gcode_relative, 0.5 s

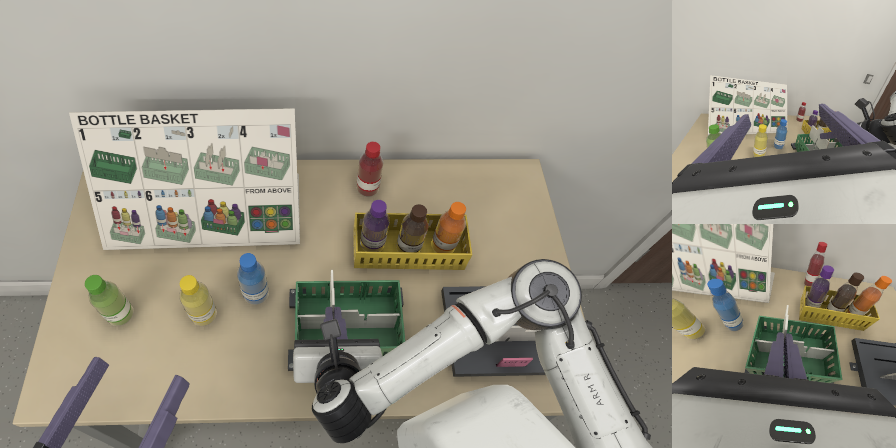R 448 70 937, 75 -9 -65, -12 -99 -1, 3. L 335 354 1105, 89 -44 -7, -40 -86 32, 128. Base. Camera 112 141 1812, 51 -10 -85, -15 -99 3

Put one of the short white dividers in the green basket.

T1 G91 G1 X0.1 Y0.0 Z-46.5 A0.0 B0.0 C0.0 S0.3
